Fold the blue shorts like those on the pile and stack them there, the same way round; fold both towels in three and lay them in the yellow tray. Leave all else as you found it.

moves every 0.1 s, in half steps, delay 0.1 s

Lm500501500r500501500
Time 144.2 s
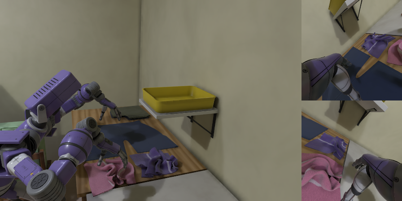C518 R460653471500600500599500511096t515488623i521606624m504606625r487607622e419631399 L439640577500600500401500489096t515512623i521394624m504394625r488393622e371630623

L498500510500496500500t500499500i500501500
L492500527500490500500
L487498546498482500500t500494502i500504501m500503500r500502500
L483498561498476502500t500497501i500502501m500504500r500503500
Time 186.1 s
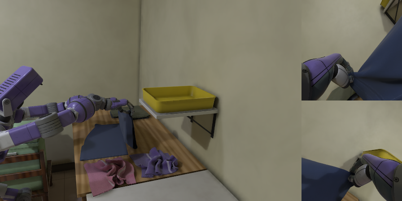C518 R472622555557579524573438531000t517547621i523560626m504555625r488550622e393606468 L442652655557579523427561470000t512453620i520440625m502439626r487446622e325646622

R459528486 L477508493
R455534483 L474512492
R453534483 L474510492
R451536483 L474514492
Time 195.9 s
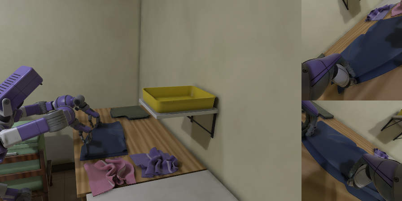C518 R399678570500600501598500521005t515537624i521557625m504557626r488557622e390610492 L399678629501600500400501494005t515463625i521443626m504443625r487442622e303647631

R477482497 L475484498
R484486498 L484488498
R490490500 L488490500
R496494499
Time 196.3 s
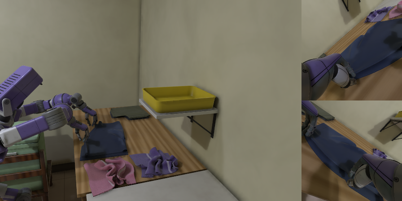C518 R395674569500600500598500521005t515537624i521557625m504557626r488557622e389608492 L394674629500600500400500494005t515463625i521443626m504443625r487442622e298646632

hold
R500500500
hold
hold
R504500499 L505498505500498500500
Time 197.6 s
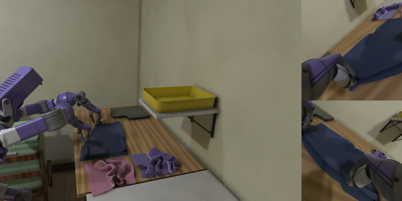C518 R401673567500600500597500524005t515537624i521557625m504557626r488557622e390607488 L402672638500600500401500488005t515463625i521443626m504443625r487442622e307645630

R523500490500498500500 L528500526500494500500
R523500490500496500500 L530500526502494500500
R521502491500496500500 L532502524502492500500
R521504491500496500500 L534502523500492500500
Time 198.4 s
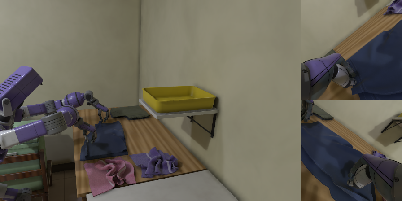C518 R409674563500600500596500528005t515537624i521557625m504557626r488557622e393609482 L414673647500600500402500478005t515463625i521443626m504443625r487442622e321644625

R519518479500496500500 L520518515500488500500
R513526478 L512526510502490500500
R505530481 L503530506502494500500e494508503
R498526476e504504483 L494526501500496498500
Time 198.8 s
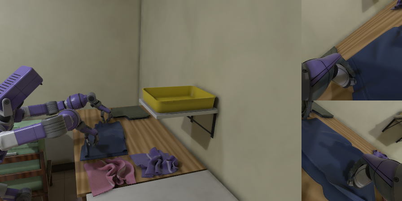C518 R413678559500600500595500530005t515537624i521557625m504557626r488557622e394611478 L418677650499600500404499472005t515463625i521443626m504443625r487442622e325644623

R496514470e502496475 L486514500500496498500
R493502465 L475506496
R490502463 L468502491
R486502462 L464504487
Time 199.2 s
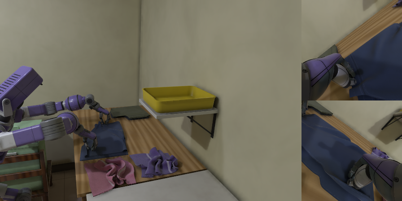C518 R411681553500600500595500530005t515537624i521557625m504557626r488557622e395612473 L414680650500600500405500470005t515463625i521443626m504443625r487442622e321646625

R486500464m500500499 L462502488i500500499
R486500464 L462502488t499501499
R486500464 L464500489t499502499
R486502464t500499500 L466500491
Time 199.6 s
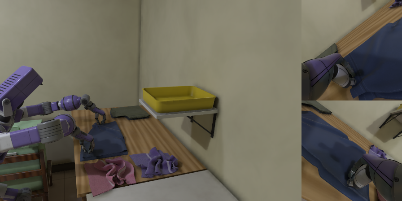C518 R409681545500600500595500530004t515537624i521557625m504557625r488557622e395611466 L407680647500600501405501470004t515462624i521443625m504443625r487442622e312647628

R486500462 L470500490
R486500462 L473500492t501496499i500502499m500501499r500505500
R486500464 L473498492t501488496i500506498m500504498
R489496465 L473496492t502479492i499511496m500506497
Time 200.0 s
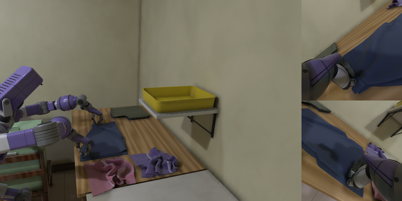C518 R406681537500600500595500530005t515537624i521557625m504557625r488557622e395611458 L400680645500600500405501470003t515461623i521444624m504444625r487445622e305647631

R489492465 L473492492t502479491i499511496m500506498
R489482469 L475482494t502485493
R490474475e496506470 L479474493t502490495i500509496r500501500
R494470485e497506478 L485472494t502494498i500507498m501501500r500502500
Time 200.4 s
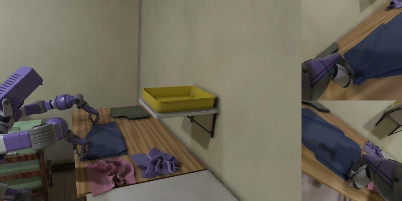C518 R403678530500600500595500530005t515536624i521557625m504557625r488557622e393610451 L395678644500600500405500470000t515452620i521445624m504448623r487447622e299646632

R498474488 L488476498t500511504i500498501m500495502r500495500
R499480492 L492482499
R497486494e499504492 L494486499
R500492498e501508496 L498492498
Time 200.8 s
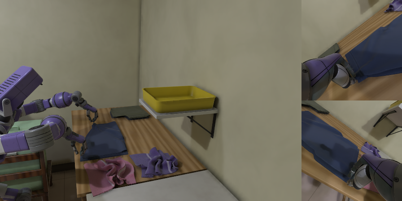C518 R403673528500600500595500530005t515536624i521557625m504557625r488557622e392610447 L392673643500600500405500470003t515461624i521444625m504443625r487443622e297644633

R500498500
hold
hold
R500494500500498500500t500499500i500502500m500501500r500502500 L499496496500508500500t500502500i500498500m500498500r500498500
R498488500t500497500i500504500m500503500r500503500 L501490494500516500500t500503500i500497500
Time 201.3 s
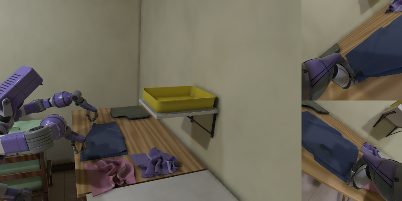C518 R402672528500600500595500530005t515536624i521557625m504557625r488557622e393611447 L392672643500600500405500470005t515463624i521443625m504443625r487442622e297644633

R498482500500496500500t500496500i500505500m500504500r500504500 L501484492500522500500t500505500i500496500m500496500r500496500
R496478501t500497500i500503500e499502496 L500482488500528500500t500502500m500498500r500498500
R496474503500494500500t500494500i500505501m500505501r500505500 L500480486500532500500t501506500i500494500m500494500r500494500
R496472503500494500500t500497500i500502500m500503500r500503500 L500478486500534500500t501502500i500498500m500498500r500497500
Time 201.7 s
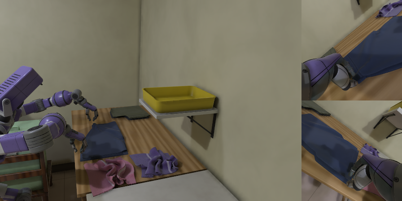C518 R402669528500600500595500532013t515533624i521561625m504561625r488561622e392610446 L392670641500600500401500484013t514467624i521440625m504439625r487439622e297643633

R496472503500494500500t500493500i500507500m500507500r500507500 L500478484500536500500t500507500i500493500m500493500r500493500
R496472501500494500500t500498500i500502500m500502500r500502500e497498494 L500478484498536500500t500502500i500498500m500498500r500498500
R496472501500494500500t500494500i500506500m500506500r500506500e499504494 L500480484498534502500t500507500i500493500m500493500r500493500
R496474501500494500500t500498500i500502500m500502500r500502500e499504496 L500478486500534500500t500502500i500498500m500498500r500498500e522488499
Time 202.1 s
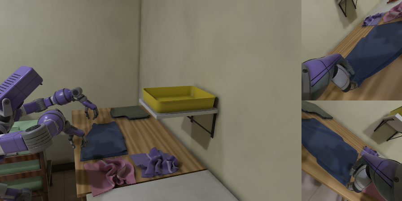C518 R401663529500600500593500536024t515527624i521567625m504567625r488567622e391609445 L392665638500600500400500510024t515472624i521434625m504434625r487433622e300643632

R496472503500494500500t500493500i500507500m500507500r500507500e498496498 L500476486500536500500t500507500i500493500m500493500r500493500
R496472503500494500500t501498500i500502500m500502500r500502500e497494496 L500476486500536500500t500502500i500498500m500498500r500499500
R496474503500494500500t501493500i500506500m500506500r500506500e498496498 L502482486500532500500t500507500i500493500m500493500r500494499
R498478500t500498500i500501500m500501500r500501500e499500496 L500484488500526500500t500502500i500499500m500498500r500498499
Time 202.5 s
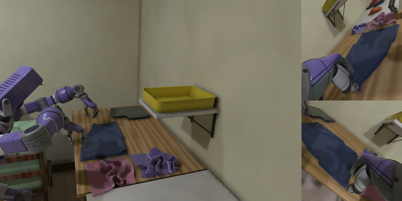C518 R400658529500600500592500540035t515522624i521572625m504572625r488573622e391609444 L392660635500600500406500535035t515478624i521428625m504428625r487428622e305641632

R498486500500498500500t500493500i500507500m500507500r500507500e500502502 L499488492500518500500t500507500i500494500m500494500r500493500
R498490500500498500500 L499490494500514500500i500495500m500495500
Lt500505500
R500496500t500498500 Li500498500
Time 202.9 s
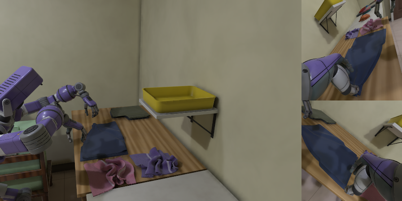C518 R400654529500600500591500542046t515516624i521578625m504578625r488578622e391609444 L392658633500600500413500549046t515483624i521423625m504422625r487422622e308640631

hold
hold
hold
R498502502500500502500
R493506507503500506500
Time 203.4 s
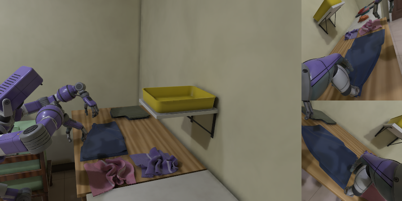C518 R400654529500600500591500543049t515515624i521579625m504579625r488580622e391609443 L392658633500600500413500549050t515486624i521421625m504420625r487421622e308640631

R484508517508498513500
R475512524515498522500e502510502
R467514533521500529500e504514501
R458512541524502537500e506516499
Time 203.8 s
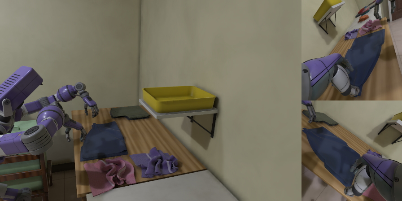C518 R396655532491599506590506544049t515515624i521579625m504579625r488580622e392610444 L392658633500600500413500549050t515486624i521421625m504420625r487421622e308640631

R447506548529504546500e507520503
R441498553534506553500e506524501
R438488558538508561500e508532499
R439474562541512571500e508534499
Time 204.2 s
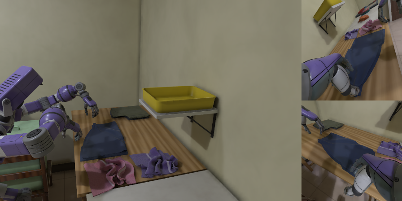C518 R385656543462589526586525544049t515515624i521579625m504579625r488580622e393614444 L392658633500600500413500549050t515486624i521421625m504420625r487421622e308640631

R443454565544518578500e508538499
R451436566548522588500e506536501
R458420559545524594500e506536499 L500500500
R457408551538522602500e505524503
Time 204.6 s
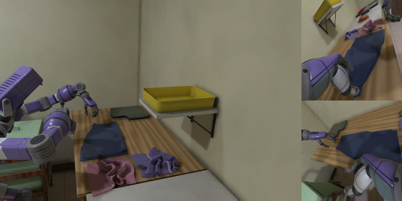C518 R372646558429545554570554547049t515515624i521579625m504579625r488580622e395621445 L392658633500600500413500549050t515486624i521421625m504420625r487421622e308640631

R453402539528520605500e503510508
R460406530520518604500e502500512
R476414528512520607500e502496514
R498422527507522610500e502494514
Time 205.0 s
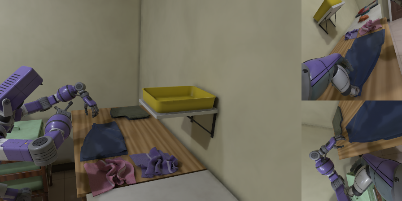C518 R363624567430478568527580554049t515515624i521579625m504579625r488580622e395624446 L392657633500600500413500549050t515486624i521421625m504420625r487421622e308640631

R522440525501526611500
R544458526495532616500
R560480525491534615500
R574500523487536615500e503502520
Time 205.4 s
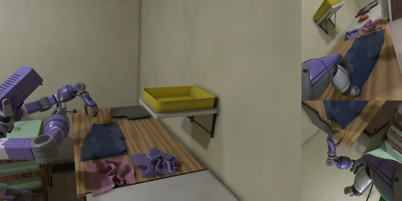C518 R369609573482438577471578556049t515515624i521579625m504579625r488580622e396622449 L392658633500600500413500549050t515486624i521421625m504420625r487421622e308640631

R582524518485540616500e504504516
R580550510479544614500e503502520
R567572500476544609500e503500518
R553590490474546607500e503498518
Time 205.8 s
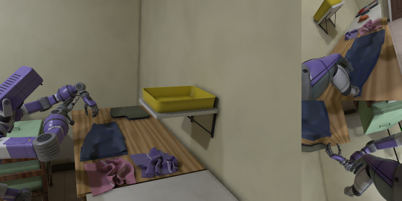C518 R389616577557468576434538565049t515515624i521579625m504579625r488580622e397623454 L392657633500600500413500549050t515486624i521421625m504420625r487421622e308640631

R542594482475548603500
R531584477479550602500
R525570476486552605500
R513556476489554605500
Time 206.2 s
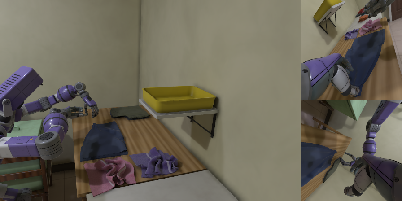C518 R398635573580524555442507581049t515515624i521579625m504579625r488580622e397623457 L392657633500600500413500549050t515486624i521421625m504420625r487421622e308640631

R500544476491554599500
R486538476492550592500e502516526
R476530477490546582500e503520522
R470526476489542572500e502518524
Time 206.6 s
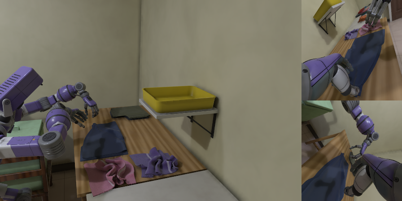C518 R397648565551583521487483598049t515515624i521579625m504579625r488580622e398627463 L392657633500600500413500549050t515486624i521421625m504420625r487421622e308640631

R468518478487534561500e501514520
R471510480488528552500e500512516
R473508482488524542500
R478506487491520534500
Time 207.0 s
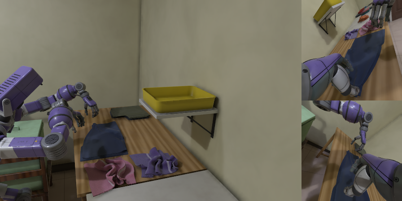C518 R390652561519598507514491599049t515515624i521579625m504579625r488580622e398629465 L392657633500600500413500549050t515486624i521421625m504420625r487421622e308640631

R482502491493512523500
R489500494496508515500
hold
hold
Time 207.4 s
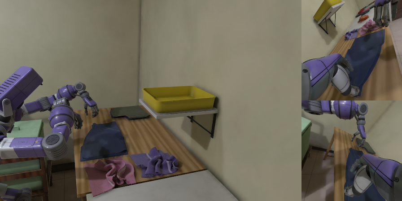C518 R385652558500600500525499597049t515515624i521579625m504579625r488580622e398630466 L392658633500600500413500549050t515486624i521421625m504420625r487421622e308640631

hold
B502501500
B511505500
B524512500
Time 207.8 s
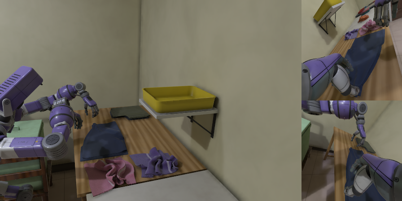C518 R385652559500600500526500597049t515515624i521579625m504579625r488580622e398630466 L392657633500600500413500549050t515486624i521421625m504420625r487421622e308640631

B534517500
B535517500
B525512500
hold
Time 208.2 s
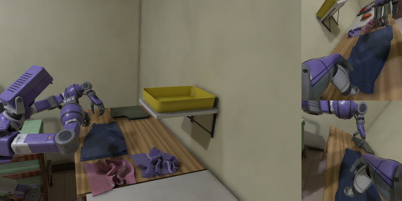C518 R396653570500600500525500597049t515515624i521579625m504579625r488580622e407630476 L403658644500600500413500549050t515486624i521421625m504420625r487421622e318640640

B501501500
B499500500
B501501500
B503501500
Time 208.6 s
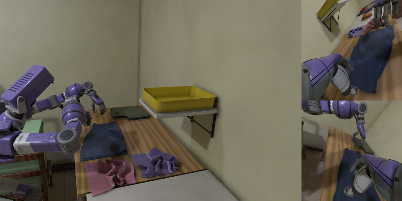C518 R396652570500600500525500597049t515515624i521579625m504579625r488580622e409630478 L403657645500600500413500549050t515486624i521421625m504420625r487421622e320639643

B505502500
B505502500
B506503500
B507503500
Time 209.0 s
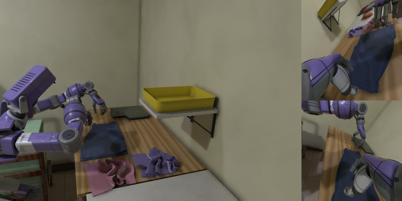C518 R398652572500600500525500597049t515515624i521579625m504579625r488580622e411630479 L405658646500600500413500549050t515486624i521421625m504420625r487421622e321640644

B507504500
B507504500
B508504500
B509504500
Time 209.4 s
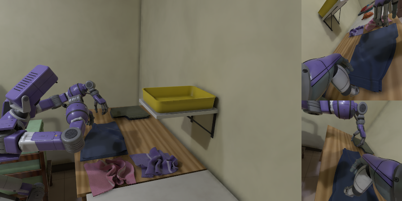C518 R400652574500600500525500597049t515515624i521579625m504579625r488580622e413630482 L407657649500600500413500549050t515486624i521421625m504420625r487421622e323640646

B509504500
B510505500
B510505500
B510505500
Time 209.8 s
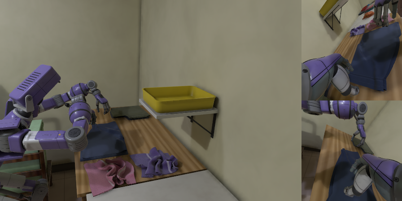C518 R403652577500600500525500597049t515515624i521579625m504579625r488580622e416630485 L410657652500600500413500549050t515486624i521421625m504420625r487421622e326640649

B510505500
B510505500
B510505500
B510505500
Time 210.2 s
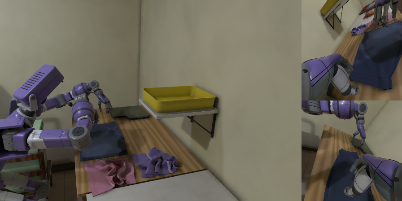C518 R406652581500600500525500597049t515515624i521579625m504579625r488580622e419630488 L413657655500600500413500549050t515486624i521421625m504420625r487421622e329640653

B510505500
B509505500
B509504500
B509504500
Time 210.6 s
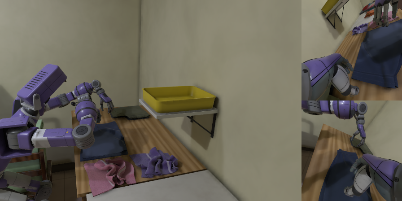C518 R409652584500600500525500597049t515515624i521579625m504579625r488580622e422630492 L416658659500600500413500549050t515486624i521421625m504420625r487421622e332640656

B508504500
B508504500
B507504500
B507503500
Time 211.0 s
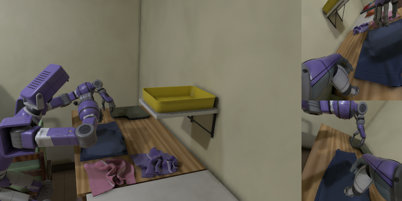C518 R412652587500600500525500597049t515515624i521579625m504579625r488580622e425630494 L419657661500600500413500549050t515486624i521421625m504420625r487421622e335640659

B506503500
B505502500
B504502500
B503502500
